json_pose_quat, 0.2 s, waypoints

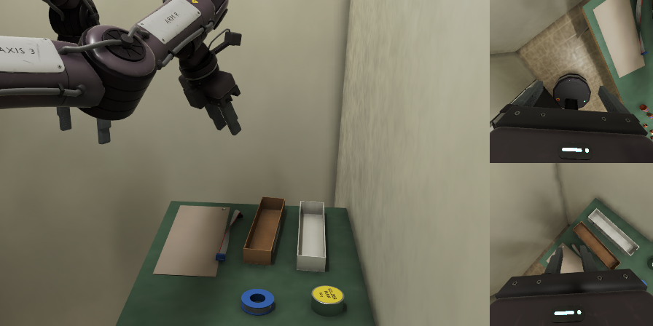R 743 -126 209, 47 -7 -88, -14 -99 0, 34. L 540 53 208, 0 0 -100, 0 -100 0, 110. Camera -47 -818 530, 72 59 -36, 64 -77 1
{"right": {"position": [0.743, -0.126, 0.209], "rotation": [0.019, 0.968, -0.068, 0.243], "gripper": 0.034}, "left": {"position": [0.540, 0.053, 0.208], "rotation": [0.000, -1.000, 0.000, 0.000], "gripper": 0.110}}

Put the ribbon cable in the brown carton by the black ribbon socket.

{"right": {"position": [0.743, -0.126, 0.184], "rotation": [0.020, 0.968, -0.068, 0.242]}, "left": {"position": [0.540, 0.053, 0.184]}}
